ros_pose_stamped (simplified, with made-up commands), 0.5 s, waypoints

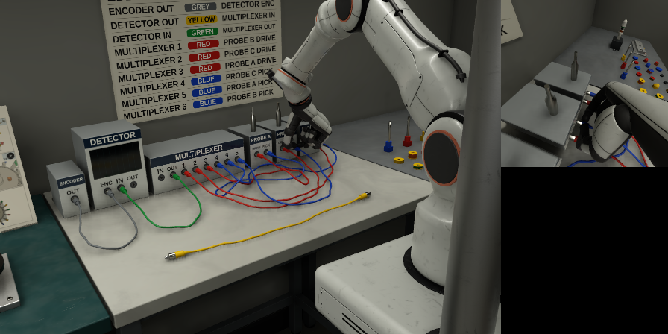R 837 -220 38, 36 18 -91, 6 -98 -18, 0, tips 23 51 155, 26 77 158, 9 63 90, -15 61 80, -31 59 73. Base. Camera -313 539 482, 83 -43 -34, -47 -88 -4
pose: {position: {x: 0.8372, y: -0.2202, z: 0.0380}, orientation: {x: -0.978, y: -0.012, z: -0.185, w: 0.092}}
gripper: {position: 0.0000}
thumb: {thumb_x: 0.0228, thumb_y: 0.0515, thumb_z: 0.1547}
index: {index_x: 0.0260, index_y: 0.0773, index_z: 0.1576}
middle: {middle_x: 0.0092, middle_y: 0.0632, middle_z: 0.0898}
ring: {ring_x: -0.0145, ring_y: 0.0610, ring_z: 0.0803}
little: {little_x: -0.0312, little_y: 0.0590, little_z: 0.0728}
base: {forward: 0.0000, left: 0.0000, turn_left: 0.000}

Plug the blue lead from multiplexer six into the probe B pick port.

pose: {position: {x: 0.8476, y: -0.2192, z: 0.0386}, orientation: {x: -0.978, y: -0.013, z: -0.186, w: 0.092}}
thumb: {thumb_x: 0.0283, thumb_y: 0.0697, thumb_z: 0.1456}
index: {index_x: 0.0306, index_y: 0.0578, index_z: 0.1460}
middle: {middle_x: 0.0092, middle_y: 0.0639, middle_z: 0.0895}
ring: {ring_x: -0.0143, ring_y: 0.0611, ring_z: 0.0794}
little: {little_x: -0.0305, little_y: 0.0590, little_z: 0.0729}
base: {forward: 0.0002, left: -0.0001, turn_left: 0.000}
